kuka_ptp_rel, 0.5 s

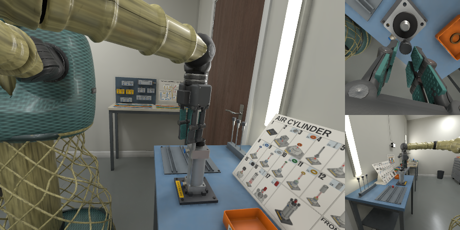R joints 120 76 61 119 96 87 14, 598 -436 219, 0 0 -100, 44 -90 -1, 26. Torso joints 713. Base. Camera 471 -862 376, 16 96 -22, 99 -15 6

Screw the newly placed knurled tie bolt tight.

PTP_REL {A1 0.33, A2 -0.68, A3 -0.73, A4 -1.85, A5 -0.18, A6 -0.43, A7 -54.67}
